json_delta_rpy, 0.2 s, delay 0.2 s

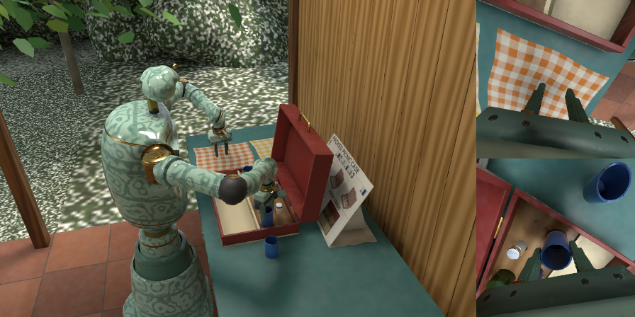R 456 -237 95, 1 0 -100, -72 -70 -1, 51. L 355 281 91, 1 1 -100, -99 -11 -1, 39. Base. Camera 152 -1531 1155, 13 85 -52, 98 -19 -6

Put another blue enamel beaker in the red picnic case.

{"right": {"position": {"x": 0.2, "y": -0.1, "z": -9.8}, "grip": 0.38}}
